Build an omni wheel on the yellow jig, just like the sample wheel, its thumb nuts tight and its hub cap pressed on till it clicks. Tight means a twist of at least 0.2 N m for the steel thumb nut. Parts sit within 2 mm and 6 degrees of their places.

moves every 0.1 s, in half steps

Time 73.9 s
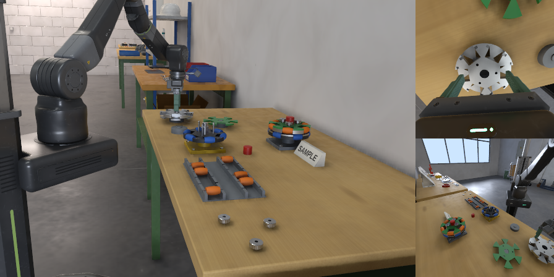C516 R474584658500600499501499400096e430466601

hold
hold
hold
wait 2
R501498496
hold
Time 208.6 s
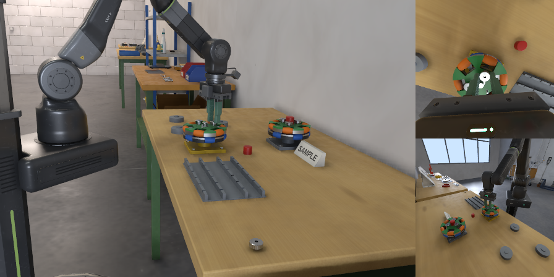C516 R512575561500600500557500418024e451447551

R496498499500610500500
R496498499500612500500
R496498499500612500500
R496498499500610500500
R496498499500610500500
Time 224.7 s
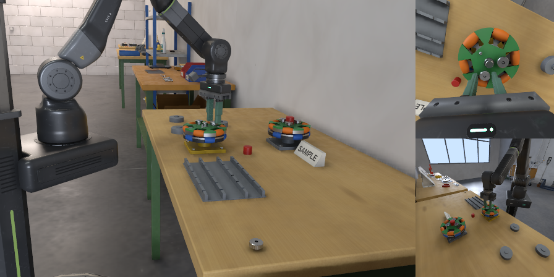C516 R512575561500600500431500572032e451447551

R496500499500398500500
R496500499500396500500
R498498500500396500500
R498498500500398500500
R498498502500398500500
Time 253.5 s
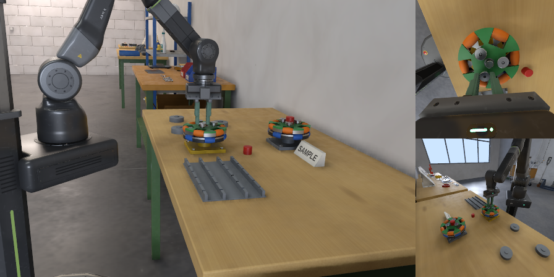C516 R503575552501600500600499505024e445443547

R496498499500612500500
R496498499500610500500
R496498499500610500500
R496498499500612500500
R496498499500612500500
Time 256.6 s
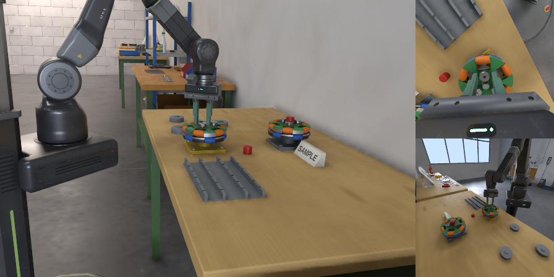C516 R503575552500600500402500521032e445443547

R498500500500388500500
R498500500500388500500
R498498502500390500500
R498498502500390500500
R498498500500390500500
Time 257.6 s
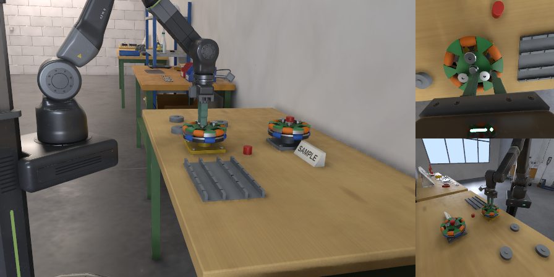C516 R503575552500600500530500405032e445443547

R498500500498388500500
R498498500498388500500
R498498500500390500500
R498498500500390500500
R498498500500390500500
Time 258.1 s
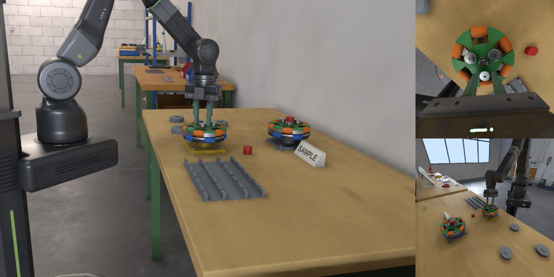C516 R503575552500600500598500479032e446443547

R498498502500388500500
R498500500500388500500
R498500500500390500500
R498498500500390500500
R498498500500390500500
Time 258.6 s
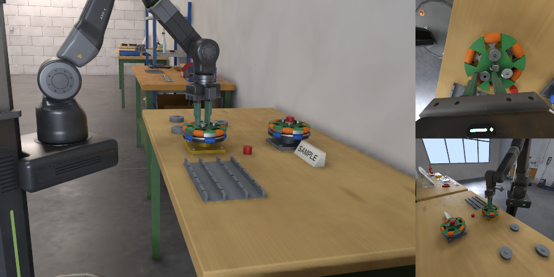C516 R503575552500600500567500574032e446443547

R498498500500396500500
R498500500500434500500
hold
hold
R496498499500500500486
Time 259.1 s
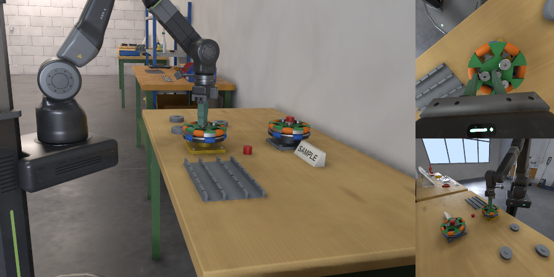C516 R503575552500600500524500597032e446444547

hold
hold
hold
hold
hold
R498498500500508500493
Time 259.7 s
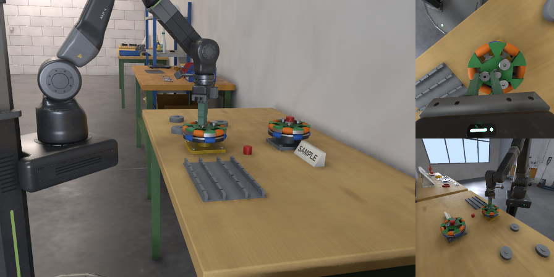C516 R503575552500600500524500597024e446443547

R498498500500548498504
R498498500500588498500
R498498500500606500500
R496498499500610500500
R496498499500612500500
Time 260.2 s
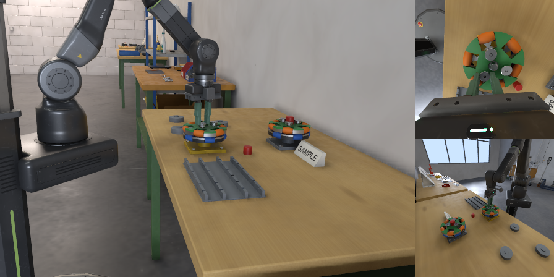C516 R503575552500600500589500545024e446443547

R496498499500612500500
R496498499500612500500
R496498499500610500500
R496498499500610500500
R496498499500612500500
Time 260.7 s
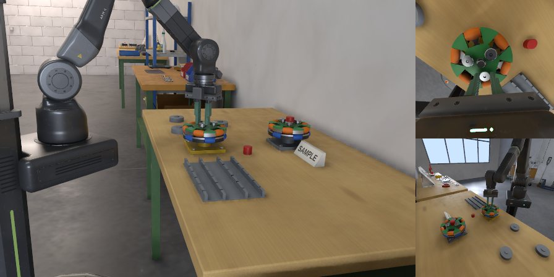C516 R503575552500600500584500445024e446443547

R496498499500612500500
R496498499500610500500
R496498499500610500500
R496498499500612500500
R496498499500612500500
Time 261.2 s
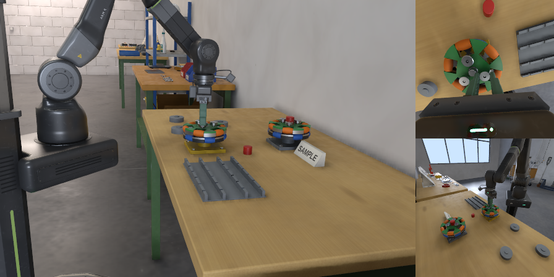C516 R503575552500600500494500400024e446443547

R496498499500610500500
R496498499500610500500
R496498499500612500500
R496498499500612500500
R496498499500610500500
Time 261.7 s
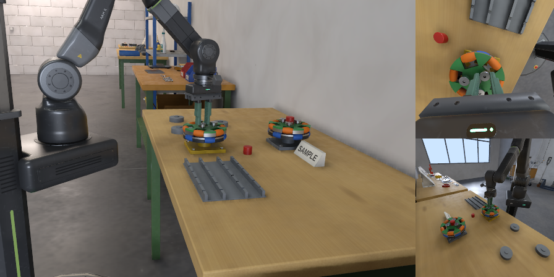C516 R503575552500600500411500455024e446443547

R496498499500610500500
R496498499500612500500
R496498499500612498500
R496496499500610498500
R496496499500610500500
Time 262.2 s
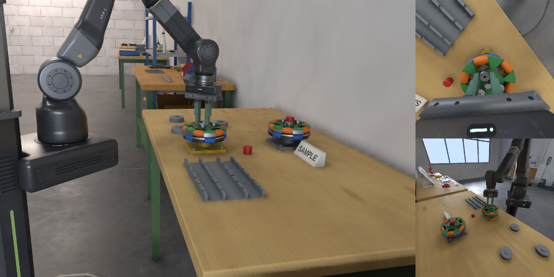C516 R503575552500600500416500554024e446443547

R496496499500604500514
R496496499500564500508
R498496500500522500500
hold
hold
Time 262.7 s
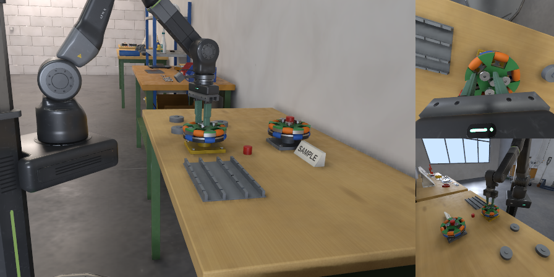C516 R503575552500600500443500582031e446443547

hold
hold
hold
R496500499500454500500
R496500499500408500500
R498500500500390500500
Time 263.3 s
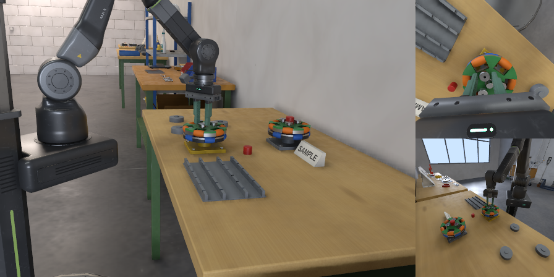C516 R502575552500600500413500550032e446443547

R498498500500390500500
R498498500500390500500
R498498502500388500500
R498500502500388500500
R498500500500390500500
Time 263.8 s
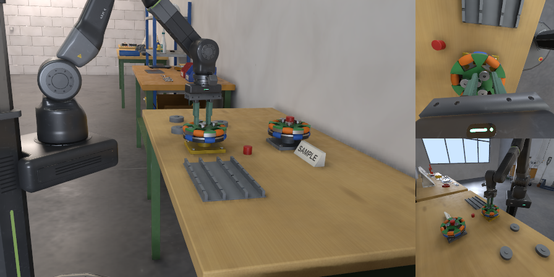C516 R503575552500600500413500450032e446443547

R498498500500390500500
R498498500500390500500
R498498500500388500500
R498500500500388500500
R498500500500390500500
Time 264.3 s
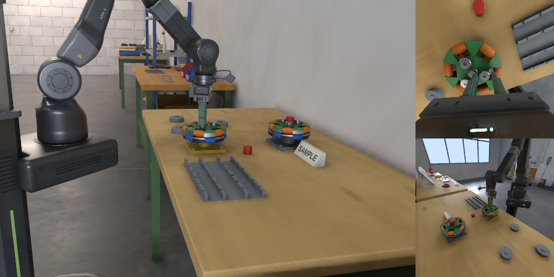C516 R503575552500600500500500400032e446443547

R498498500500390500500
R498498500500390500500
R498498500500388500500
R498500500500388500500
R498500500500390500500
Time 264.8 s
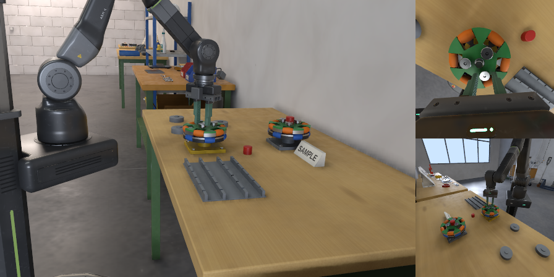C516 R503575552500600500586500450032e446443547

R498498500500390500500
R498498500500390500500
R498498500500388500500
R498500502500388500500
R498500502500390498500
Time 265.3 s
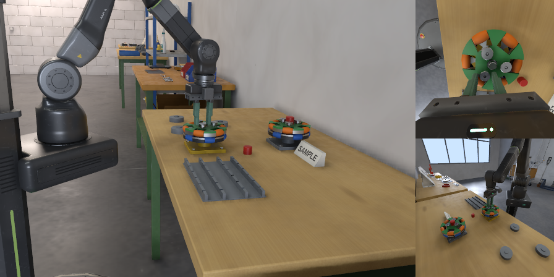C516 R503575552500600500587500550032e446444547

R498498500500390498500
R496498499500388500500
R496500501500396500500
R498500500500436500500
R498500500500478500500
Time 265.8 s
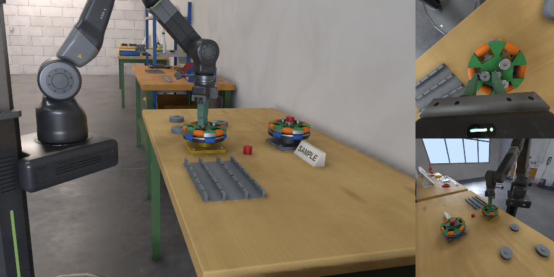C516 R503575552500600500524500597032e446444547

hold
R496500499500500500486
hold
hold
hold
hold
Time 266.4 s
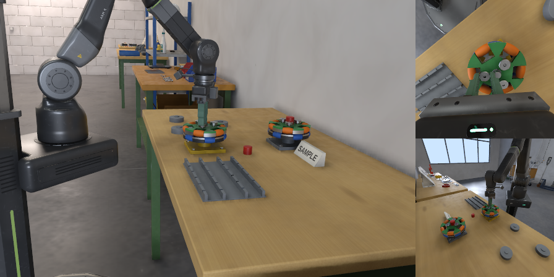C516 R503575552500600500524500597024e446443547

hold
R496498499500508500500
R496498499500546500493
R496498499500588500504
R496498499500608500500
R496498499500612500500
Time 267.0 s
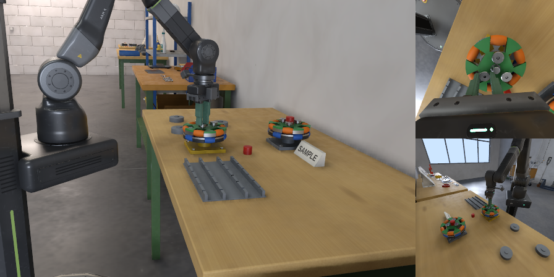C516 R503575552500600500570500571023e446443547

R496498499500612500500
R496498499500612500500
R496498499500614500500
R496498499500614500500
R496498499500612500500
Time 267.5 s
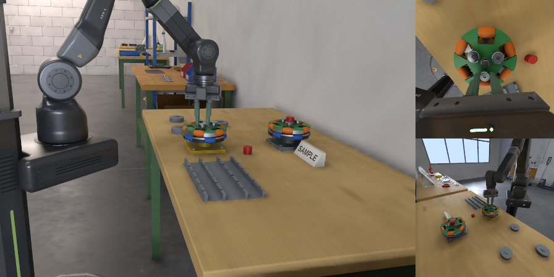C516 R503575552501600500597499474024e446443547

R496498499500612500500
R496498499500612500500
R496498499500612500500
R496498499500612500500
R496498499500612500500
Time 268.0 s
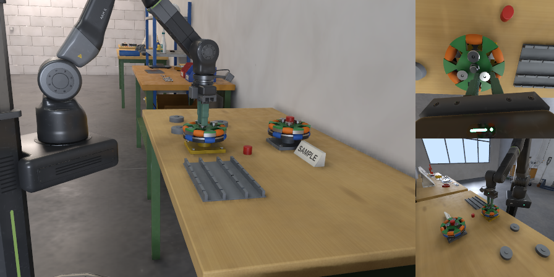C516 R503575552500600500527500404024e446443547

R498498500500614500500
R500500500500614500500
R500500498500612498500
R500500498500612498500
R501500496500612500500
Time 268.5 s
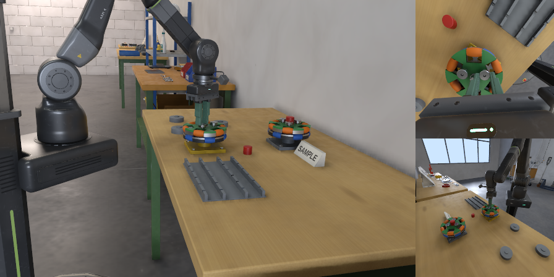C516 R502575553500600500429500429024e446443547

R499498496500612500500
R499498496498612500500
R499498496498612500500
R497498495498610500500
R497498495498610500500
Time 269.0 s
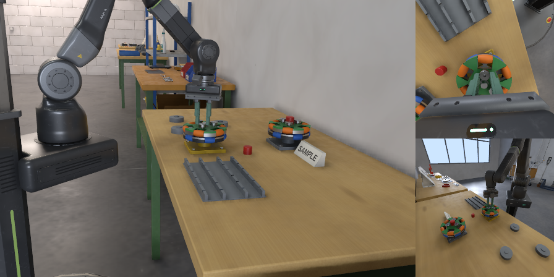C516 R503575553500600500403500526024e446444547

R497498495498612500500
R495498497500604500515
R497498497500566500508
hold
hold
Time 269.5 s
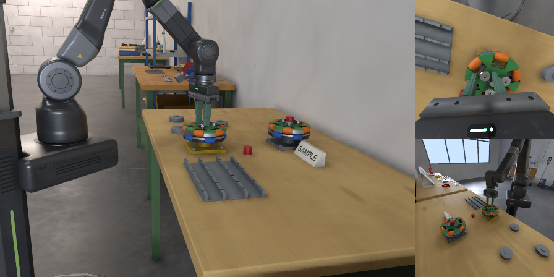C516 R503575552500600500443500582039e446443547

hold
hold
hold
hold
R498500500500458500500
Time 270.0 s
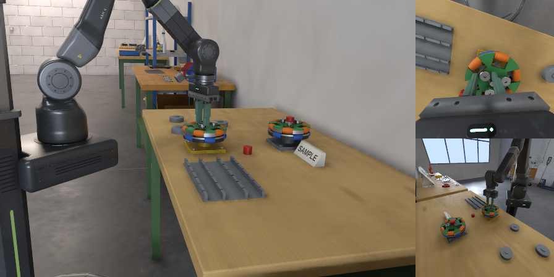C516 R503575552500600500440500580032e446443547

R498500500500414500500
R498498500500398500500
R496498501500398500500
R496498501500398500500
R498498500500396500500
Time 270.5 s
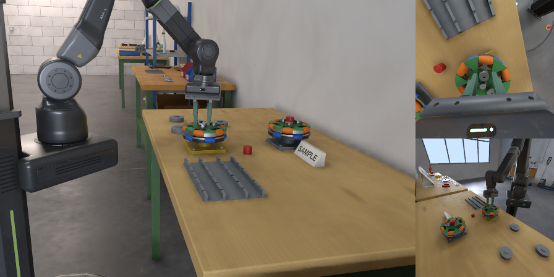C516 R502575552500600500400500497032e446443547

R498498500500396500500
R498500500500398500500
R498500500500398500500
R498498500500396500500
R496498501500396500500
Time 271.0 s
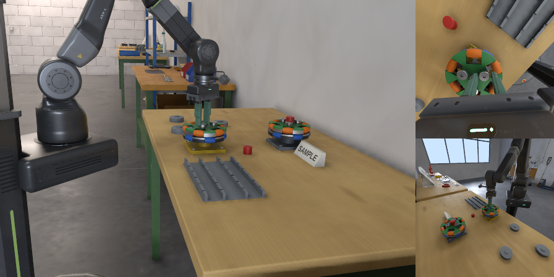C516 R503575552500600500446500416032e446443547

R498500502500396500500
R498500500500398500500
R498500500500398500500
R496500499500396500500
R498498500500396500500
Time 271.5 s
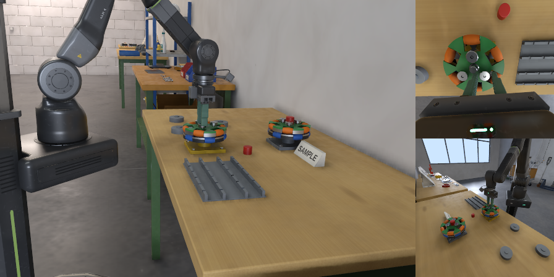C516 R502575552500600500539500408032e446443547

R498498500498398502500
R498498500498398500500
R498500500500396500500
R498498500500404500500
R498498500500440500500
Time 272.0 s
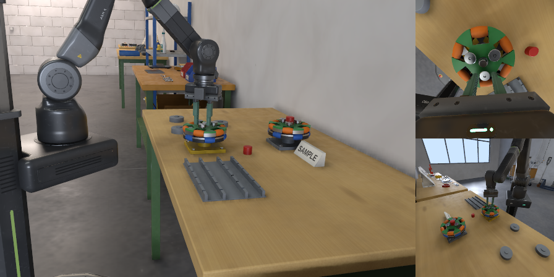C516 R503575552500600500597500475032e446444547

hold
hold
R498500500500500500486
hold
hold
hold
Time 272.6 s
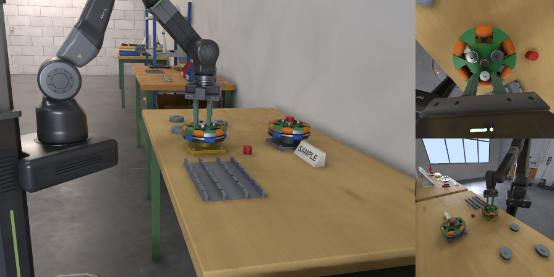C516 R503575552500600500598500478024e446444547

hold
hold
R498498502500508500493
R498498502500544500504
R498498502500582500500
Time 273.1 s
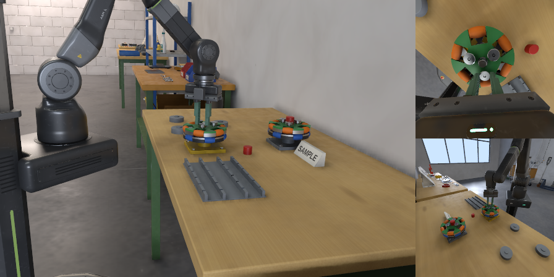C516 R503575552500600500590500457023e446444547

R498498502500602500500
R498498500500604498500
R498498500500604498500
R498498500500606500500
R498498500500606500500
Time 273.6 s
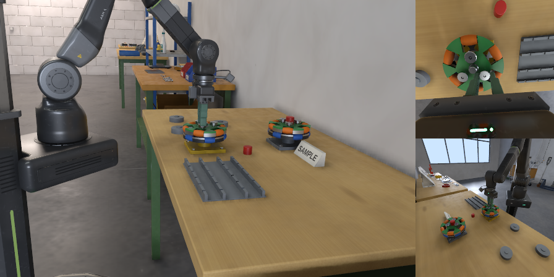C516 R502575552499600500514500401024e446444547

R500498500500604498500
R506498499500606498500
R500500498500606500500
R496500499500606500500
R496500499500598500514
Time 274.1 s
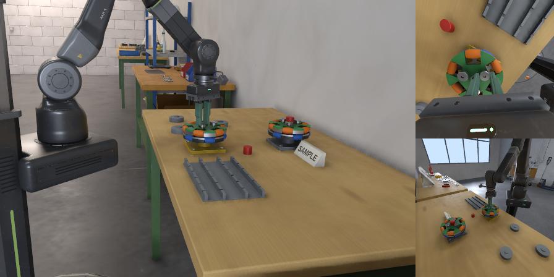C516 R503575552500600500425500433024e446443547

R496500499500562500508
hold
R496498499
hold
R498498500
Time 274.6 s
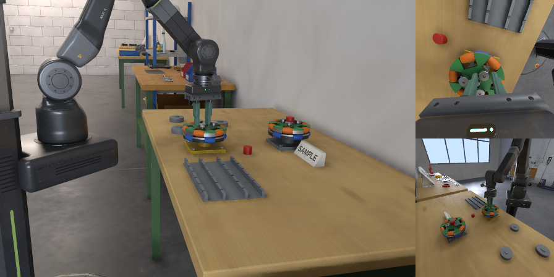C516 R502575552500600500415500448032e446443547

hold
hold
R498506500
R498512500500500500483
hold
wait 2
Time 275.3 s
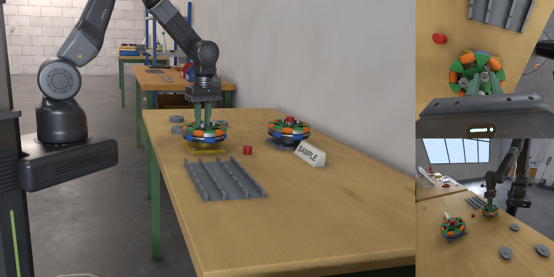C516 R503576552500600500415500448023e447444547

R496506499500508500500
R496506499500546500500
R496506499500586500500
R496506499500604500500
R496506499500608500500
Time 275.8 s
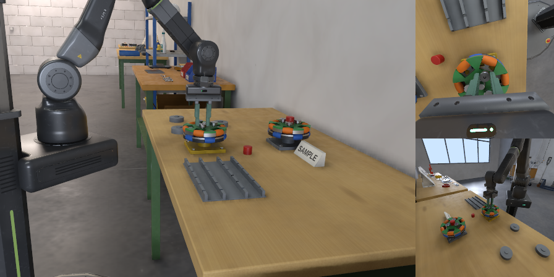C516 R503576552500600500400501498023e446444547

R496506499500610500500
R496504499500604500500
R496504499500566502500
hold
R498502500500506500500
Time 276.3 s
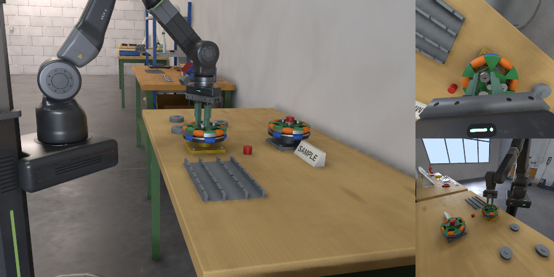C516 R503576552500600500421500561025e447444547

hold
R498502500500508500500
R498502500500536500500
R498502500500560500500
R498502500500546500500
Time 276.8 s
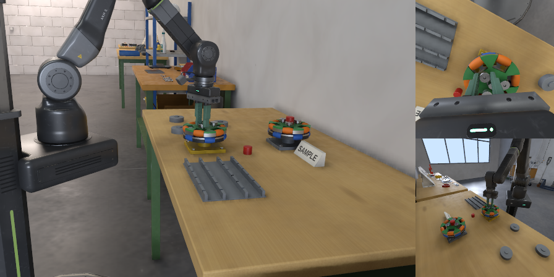C516 R503577552500600500437500578025e447444547

hold
hold
hold
R498502500500500498515
R498502500500500498506
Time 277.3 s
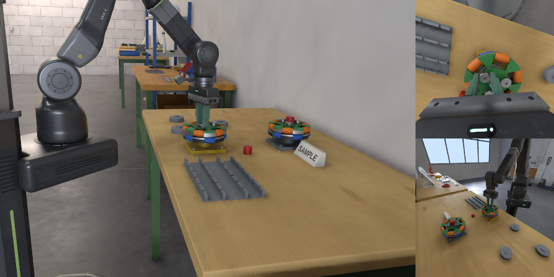C516 R503577552500600500444500583025e447444547

hold
hold
hold
hold
hold
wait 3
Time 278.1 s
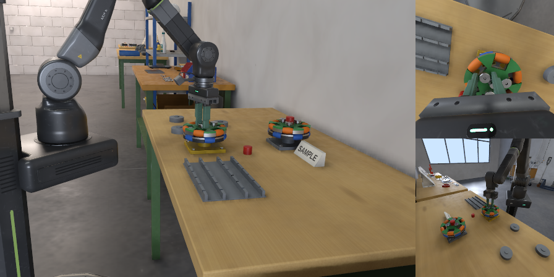C516 R503577552500600500443500582031e447444547

R498490500
R498482500
R498476502
R502474500500500500517
R521482497
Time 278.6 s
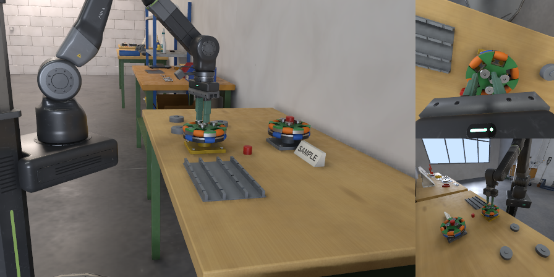C516 R503572552500600500443500582031e444442546

R546492494500496500500
R573494494498492500500
R590492493498490500500
R596498491500490500500
R597508489500488500500
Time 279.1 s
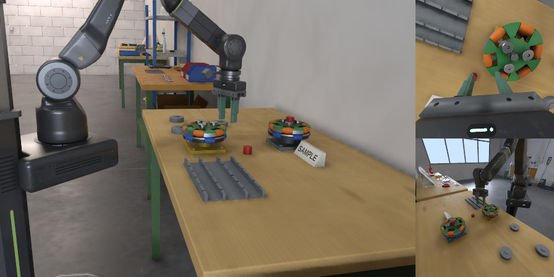C516 R526571550500600500437500578048e455449546

R588528491500488500500
R573548494500490500500
R548560494500492498500
R525560497500492498500
R508546500500494498500
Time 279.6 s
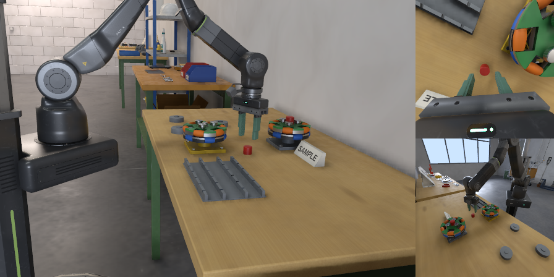C516 R541585548499600500430500572048e472463547

R500532500
R498516500
R498504500
hold
hold
R496508499
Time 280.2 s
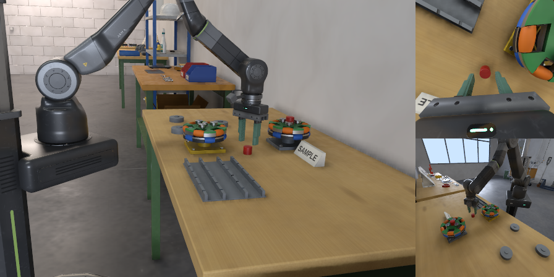C516 R541588548500600500430500571048e474465547

R496518499
R496520501
R496518501
R498512500
R498506500
